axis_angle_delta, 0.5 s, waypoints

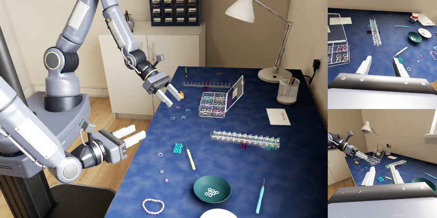R 493 -150 180, 58 82 -4, 82 -58 4, 40. L 546 136 134, 73 -34 -59, -35 -93 11, 58. Camera 762 -805 662, -23 83 -50, 97 23 -6

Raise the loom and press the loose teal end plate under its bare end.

right position: 6.1 2.2 -8.0; rotation: 0.26 0.09 0.96 11.9
left position: 3.3 -12.7 -8.0; rotation: 0.36 0.59 0.72 24.7
